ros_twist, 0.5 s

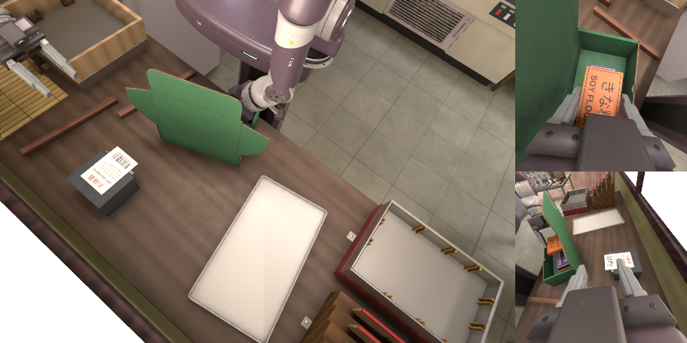R 504 -184 254, 0 88 -48, 100 0 0, 56. L 271 80 123, 15 -55 -82, -96 -27 1, 70. Base. Camera 661 353 795, -41 -14 -90, -56 82 13

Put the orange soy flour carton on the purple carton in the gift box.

right_twist: {linear: {x: 0.000, y: 0.000, z: 0.000}, angular: {x: 0.00, y: 0.00, z: 0.00}}
right_gripper: {position: 0.056}
left_twist: {linear: {x: 0.011, y: -0.032, z: -0.121}, angular: {x: 0.00, y: 0.00, z: 0.00}}
left_gripper: {position: 0.068}
cmd_vel: {linear: {x: 0.000, y: 0.000}, angular: {z: 0.000}}
